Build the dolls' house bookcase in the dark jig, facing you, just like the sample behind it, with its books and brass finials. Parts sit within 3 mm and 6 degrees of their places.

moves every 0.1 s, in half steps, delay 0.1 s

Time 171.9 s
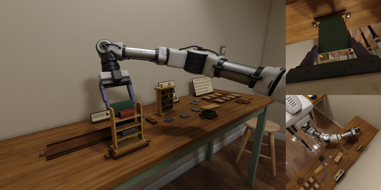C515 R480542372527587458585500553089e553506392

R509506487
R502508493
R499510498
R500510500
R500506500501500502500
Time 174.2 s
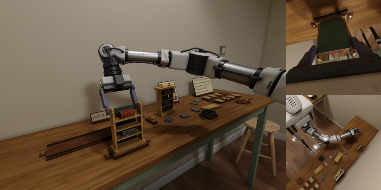C515 R481545370525587457585502553100e555507395

R534450547512486507464
R561466558518478512500
R580484563519472516500
R588504565519470518500
R589514567520472519500
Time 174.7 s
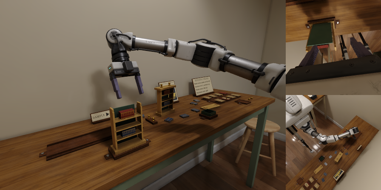C515 R490535382523592470576502565084e565499399

R588522565518472520500
R588522565518470520500
R588524565516470521500
R588522565515472523500
R588524563513472523500
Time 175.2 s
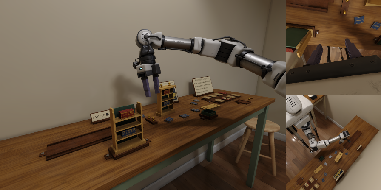C515 R512540399511599491557501582064e595497410

R586522564513472523500
R586522564513472523500
R586522564511472524500
R585522562509470525500
R585522560507470525500
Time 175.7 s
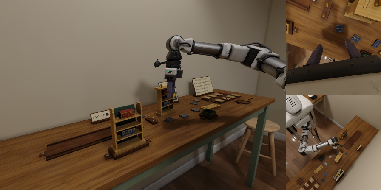C515 R534545415491600502535501594064e628505412

R585522560507472527500
R585522560505472528500e606588465
R587522559504472528500
R586522557503472526500
R586522555503472526500
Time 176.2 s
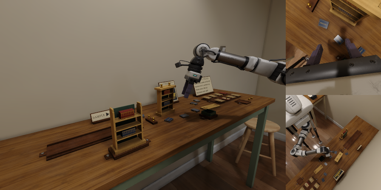C515 R556551430467594502510501599064e657525404

R584520556501470527500
R586520557499470527500
R586520557497470526500
R588520555495472526500
R587520553495472526500
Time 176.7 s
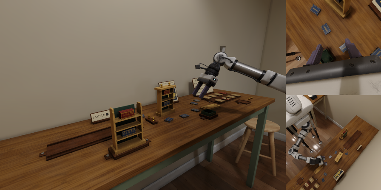C515 R577556444447584492485500599064e669543393

R589520552493472527500
R587520553492470525500
R582524550492472523500e479498520
R572532543493476521500e484474525
R550542530495484514500e492476515
